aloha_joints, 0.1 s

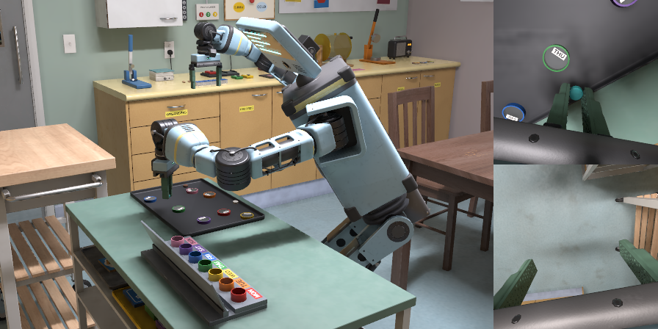R joints 156 49 -97 82 -70 111 -95, 524 -342 334, 1 0 -100, 76 65 1, 110. L joints 107 37 -68 88 76 -102 37, 581 231 74, 1 0 -100, 18 98 1, 17. Torso joints 336. Base. Camera 223 1935 702, 6 -95 -29, -100 -6 0
[1.860, 0.649, -1.185, 1.535, 1.333, -1.774, 0.643, 0.15, 2.720, 0.858, -1.688, 1.437, -1.222, 1.941, -1.649, 1.00, 0.336, 0.000, 0.000, 0.000]

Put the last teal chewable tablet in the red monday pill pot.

[1.836, 0.800, -1.163, 1.644, 1.372, -1.776, 0.604, 0.12, 2.722, 0.858, -1.687, 1.436, -1.222, 1.943, -1.650, 1.00, 0.336, 0.000, 0.000, 0.000]
